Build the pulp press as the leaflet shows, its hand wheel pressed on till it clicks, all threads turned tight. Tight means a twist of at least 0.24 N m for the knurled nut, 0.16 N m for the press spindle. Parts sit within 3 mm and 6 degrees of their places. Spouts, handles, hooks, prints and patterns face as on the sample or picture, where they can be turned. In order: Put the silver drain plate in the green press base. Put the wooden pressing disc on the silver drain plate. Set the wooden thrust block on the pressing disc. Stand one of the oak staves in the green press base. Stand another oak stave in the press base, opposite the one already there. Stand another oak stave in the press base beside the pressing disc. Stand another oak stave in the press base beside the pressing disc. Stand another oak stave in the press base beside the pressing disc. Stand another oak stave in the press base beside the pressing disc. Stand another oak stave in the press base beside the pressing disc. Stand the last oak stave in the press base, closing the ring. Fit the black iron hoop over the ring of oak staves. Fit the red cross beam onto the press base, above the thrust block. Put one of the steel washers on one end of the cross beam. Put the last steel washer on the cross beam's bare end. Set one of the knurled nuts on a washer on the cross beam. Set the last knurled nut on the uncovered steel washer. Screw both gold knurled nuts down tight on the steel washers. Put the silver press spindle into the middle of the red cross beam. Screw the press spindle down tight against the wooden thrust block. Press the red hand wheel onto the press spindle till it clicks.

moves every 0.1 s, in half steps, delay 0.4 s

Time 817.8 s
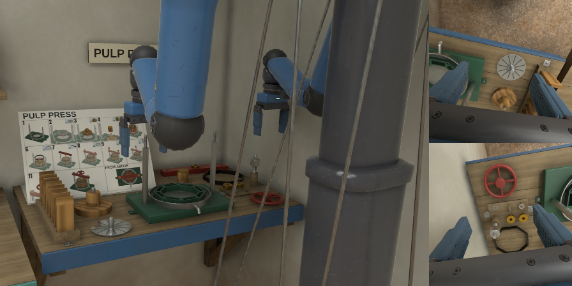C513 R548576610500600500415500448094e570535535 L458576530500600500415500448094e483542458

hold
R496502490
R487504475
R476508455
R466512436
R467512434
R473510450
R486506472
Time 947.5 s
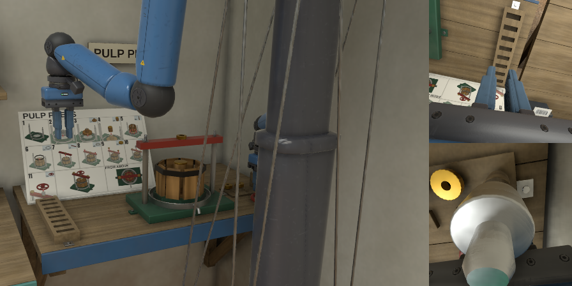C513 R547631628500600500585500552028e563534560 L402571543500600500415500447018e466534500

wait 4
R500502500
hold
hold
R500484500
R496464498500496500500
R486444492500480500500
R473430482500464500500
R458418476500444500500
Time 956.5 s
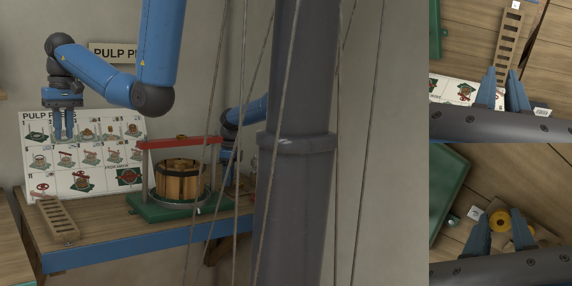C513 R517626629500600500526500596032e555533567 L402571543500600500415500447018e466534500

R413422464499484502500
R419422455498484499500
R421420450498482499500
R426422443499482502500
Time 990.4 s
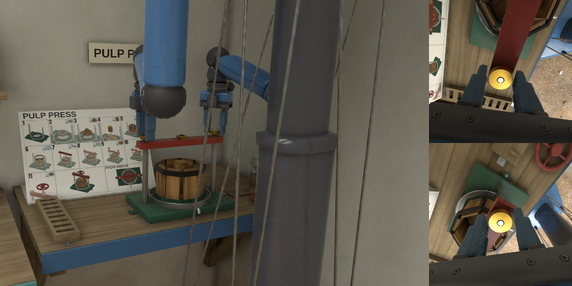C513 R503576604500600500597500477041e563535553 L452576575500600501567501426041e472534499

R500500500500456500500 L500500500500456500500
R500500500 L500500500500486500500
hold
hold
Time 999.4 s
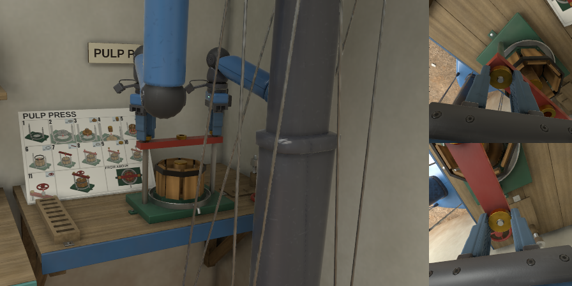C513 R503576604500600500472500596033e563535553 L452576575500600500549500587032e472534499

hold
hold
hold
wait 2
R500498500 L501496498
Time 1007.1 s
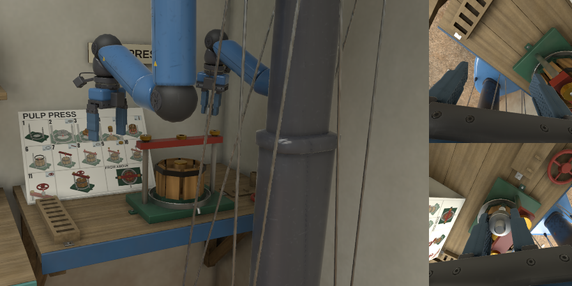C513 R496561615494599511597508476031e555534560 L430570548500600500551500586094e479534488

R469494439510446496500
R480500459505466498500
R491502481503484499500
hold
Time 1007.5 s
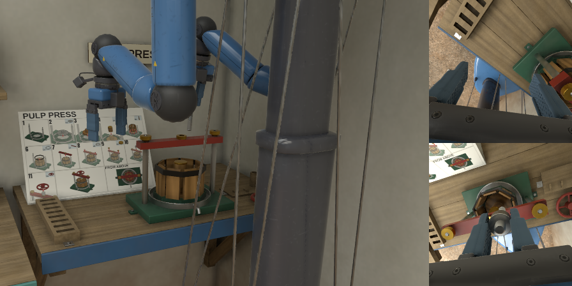C513 R482553599486598516589505546031e553534558 L430570548500600500551500586094e479534488

hold
hold
R501506498
R499516497
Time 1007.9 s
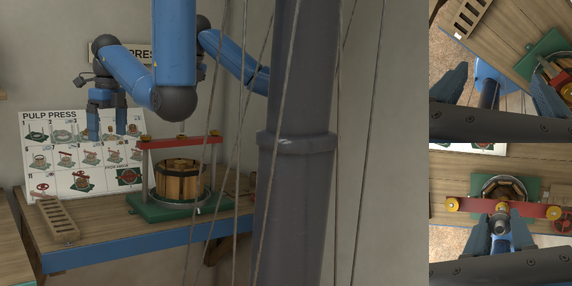C513 R477552590483597518571500570031e553534556 L430570548500600500551500586094e479534488

R498522499
R498524499
R500532500
R502540501
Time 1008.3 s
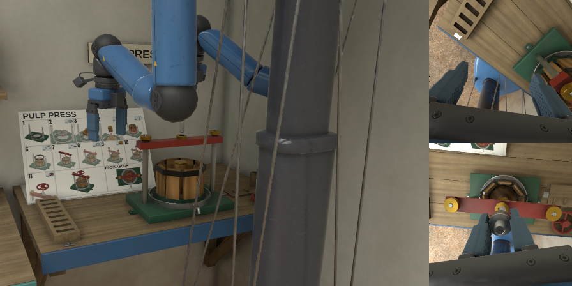C513 R477553590483597518572500570031e554534556 L430570548500600500551500586094e479534488

R503546499
R501544498
R501536498
R500526500
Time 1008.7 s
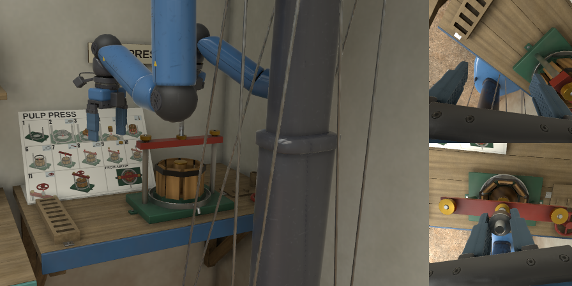C513 R477560590483597518572500570031e556534555 L430570548500600500551500586094e479534488

R500514500
hold
hold
R500502500500500500510
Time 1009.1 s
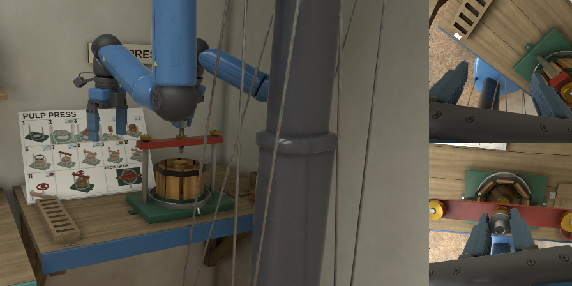C513 R477569590483597518572500570031e560534554 L430570548500600500551500586094e479534488

R500502500500500500509
hold
hold
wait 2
R501498498489486489500
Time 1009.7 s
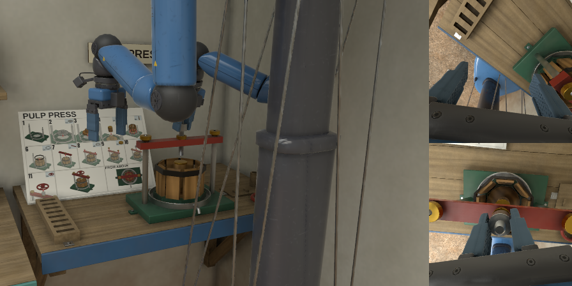C513 R477571590483597518572500570031e560534554 L430570548500600500551500586094e479534488

R503498497474464469500
R503498497471462466460
R500498500484480482500
hold
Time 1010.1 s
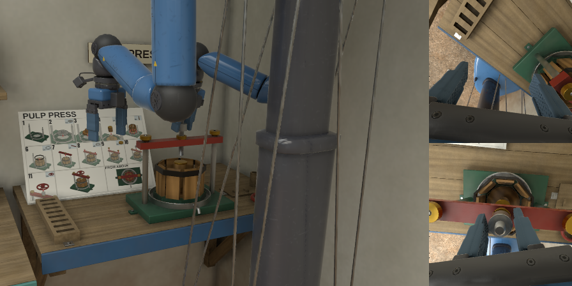C513 R477572589484597516571499571040e560534554 L430570548500600500551500586094e479534488

R500498500500500500500
R500500500500518500500
R500500500500546500500
R500500500500576500500
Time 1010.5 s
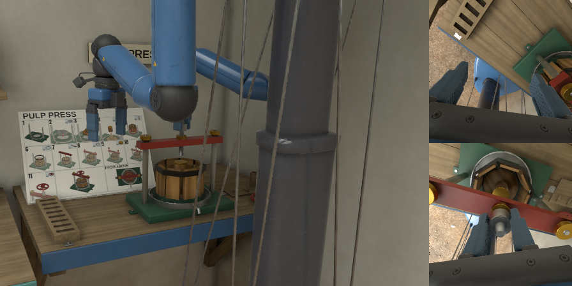C513 R478571589500600499555500584031e549533559 L430570548500600500551500586094e479534488

R500500500500602500500
R500500500500614500500
R500500500501616498500
R500500500501618498500
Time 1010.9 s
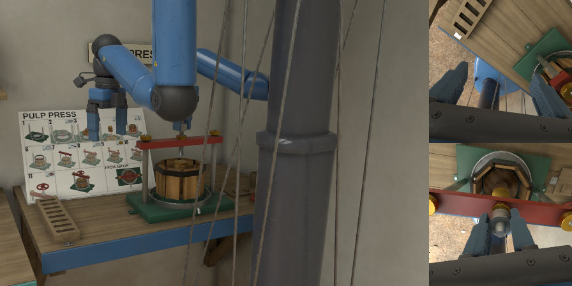C513 R478571589500600500573500569031e549533559 L430570548500600500551500586094e479534488

R500500500501618498500
R500500500501618498500
R500500500500618500500
R500500500500618500500
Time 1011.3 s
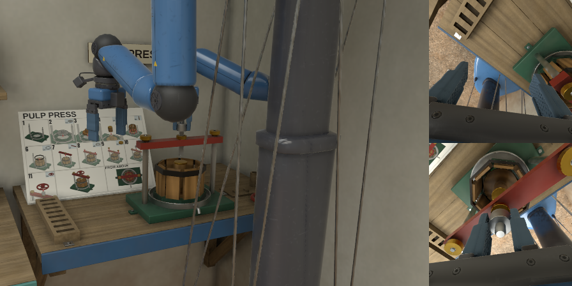C513 R477571589500600500600500490031e549533559 L430570548500600500551500586094e479534488

R500500500500618500500
R500500500500618500500
R500500500498620499500
R500500500498618499500
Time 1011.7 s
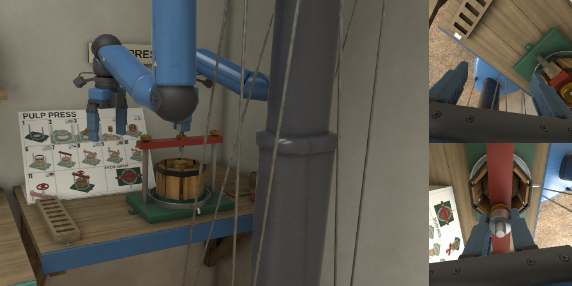C513 R477571589499600500555501416031e549533559 L430570548500600500551500586094e479534488

R500500500500618500500
R500500500500618500500
R500500500498618499500
R500500500500618500500
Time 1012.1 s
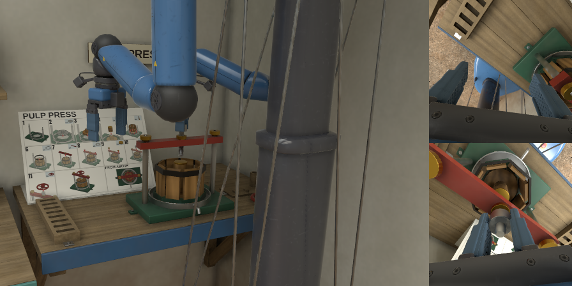C513 R477572589500600501469500405031e549533559 L430570548500600500551500586094e479534488

R500500500500618500500
R500500500500618500500
R500500500500618500500
R500500500500618500500
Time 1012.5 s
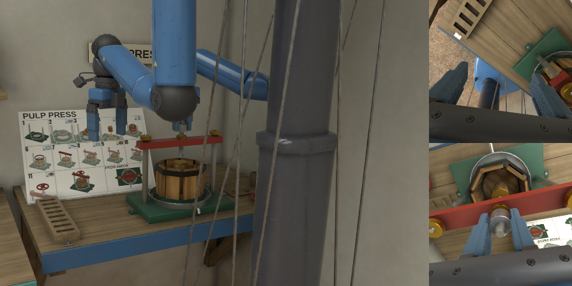C513 R477572589500600500406500465031e549533559 L430570548500600500551500586094e479534488

R500500500500618500500
R500500500500618500500
R500500500500618500500
R500500500500608500500
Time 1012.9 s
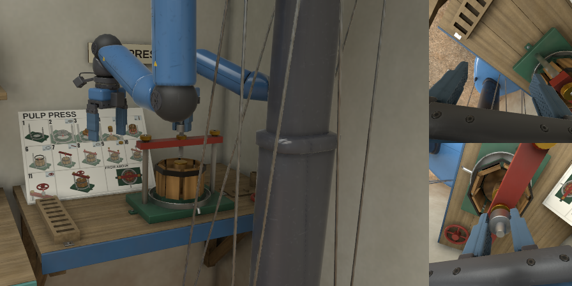C513 R478572589500600500414500550031e549533559 L430570548500600500551500586094e479534488

R500500500500592500500
R500500500500562500500
R500500500500528500500
hold
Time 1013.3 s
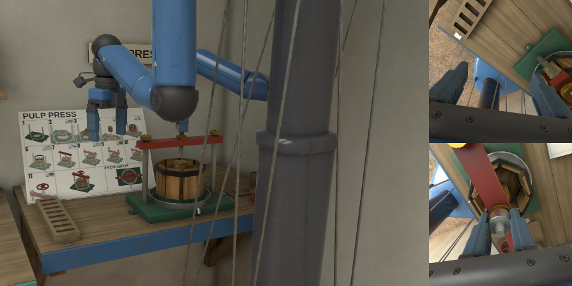C513 R478572589500600500484500599031e549533559 L430570548500600500551500586094e479534488

hold
R500500500500500500510
R500500500500500500509
hold
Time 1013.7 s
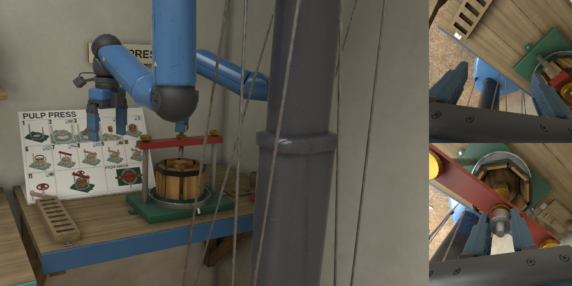C513 R478572589500600500522500598031e549533559 L430570548500600500551500586094e479534488

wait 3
R500500500500494500500
R500500500500468500500
R500498500500438500500
R501498498500412500500
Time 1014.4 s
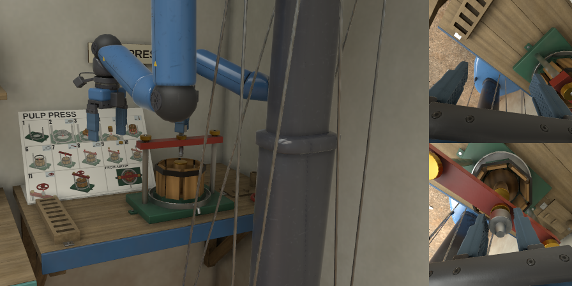C513 R477572589500600500522500598040e549533559 L430570548500600500551500586094e479534488

R501500498500392500500
R500500500500384500500
R500500500500382500500
R500500500500382500500
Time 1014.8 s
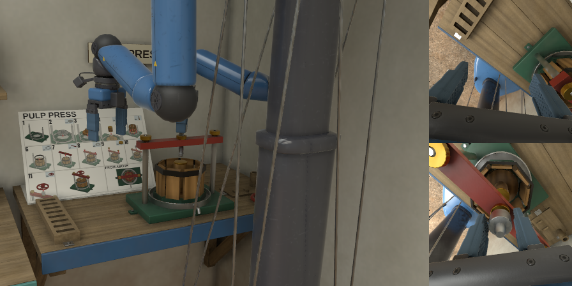C513 R477572589500600500498500600040e549533559 L430570548500600500551500586094e479534488

R500500500500382500500
R500498500500382500500
R500498500500382500500
R500500500500382500500
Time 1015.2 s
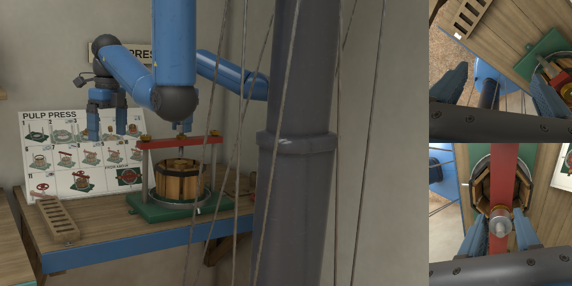C513 R477572589500600500424500565040e549533559 L430570548500600500551500586094e479534488

R500500500500382500500
R500500500498382499500
R500500500500382500500
R500500500500382500500
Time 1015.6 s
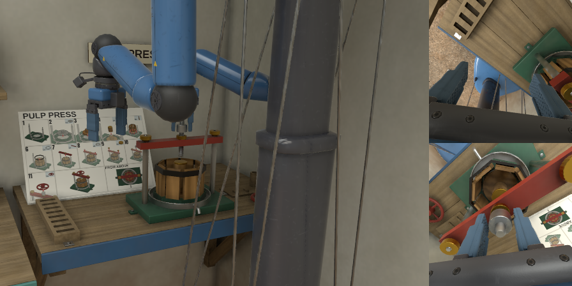C513 R477572589500600500402500481040e549533559 L430570548500600500551500586094e479534488

R501500498500382500500
R500498500500382500500
R500498500500382500500
R500500500500382500500
